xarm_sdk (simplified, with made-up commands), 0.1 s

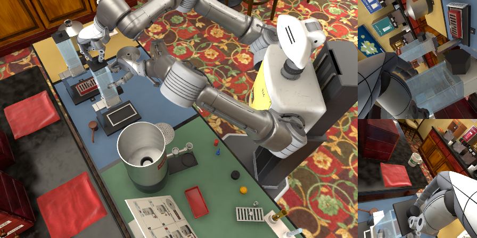R 751 -31 415, 1 0 -100, 99 -14 0, 7, tips 16 35 134, 17 68 135, 7 48 67, -11 47 60. L 743 -38 286, 79 58 -20, -59 81 1, 55, tips 13 -15 134, 25 -86 135, 7 -86 135, -11 -47 60. Base. Camera 411 625 1076, 3 -53 -85, -100 -6 0
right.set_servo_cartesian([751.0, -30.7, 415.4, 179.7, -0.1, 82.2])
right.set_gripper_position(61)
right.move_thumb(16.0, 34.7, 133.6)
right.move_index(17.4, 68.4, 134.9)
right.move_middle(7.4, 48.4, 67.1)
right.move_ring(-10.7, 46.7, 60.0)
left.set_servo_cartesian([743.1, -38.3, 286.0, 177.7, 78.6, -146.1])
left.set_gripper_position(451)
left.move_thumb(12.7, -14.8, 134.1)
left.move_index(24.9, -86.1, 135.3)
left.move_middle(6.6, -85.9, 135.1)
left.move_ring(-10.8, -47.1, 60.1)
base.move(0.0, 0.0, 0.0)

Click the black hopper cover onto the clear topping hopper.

right.set_servo_cartesian([751.9, -30.5, 414.9, 179.8, -0.1, 82.2])
right.set_gripper_position(0)
right.move_thumb(14.0, 46.4, 130.2)
right.move_index(18.0, 57.3, 131.6)
right.move_middle(7.4, 48.4, 67.0)
right.move_ring(-10.7, 46.0, 60.6)
left.set_servo_cartesian([744.1, -37.5, 281.7, 177.7, 78.4, -146.1])
left.set_gripper_position(329)
left.move_thumb(18.7, -38.0, 130.1)
left.move_index(24.5, -75.0, 134.5)
left.move_middle(6.8, -75.8, 133.2)
left.move_ring(-10.7, -46.4, 60.4)
base.move(0.1, -0.1, 0.0)
